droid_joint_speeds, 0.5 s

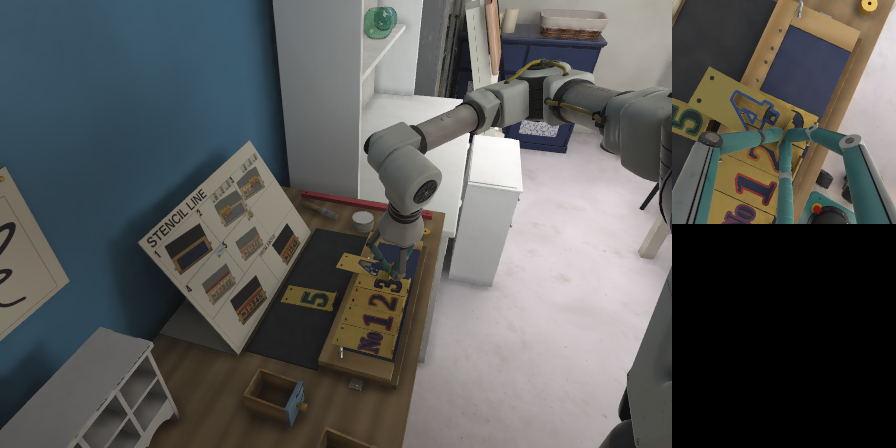R joints 71 66 -84 121 -118 92 56, 413 -309 90, 12 -25 -96, -99 -1 -13, 0, tips 0 -7 199, 4 4 199, -4 4 199. Torso joints 410. Base. Camera 257 343 716, 32 -73 -60, -92 -39 -2

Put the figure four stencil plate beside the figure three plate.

[-0.14, 0.30, -0.05, 0.04, -0.12, -0.28, -0.26, 0.90, 0.000, 0.000, 0.000, 0.000, 0.000, 0.000, 0.000, 0.000, 0.000, 0.000, 0.000, 0.000, 0.000]
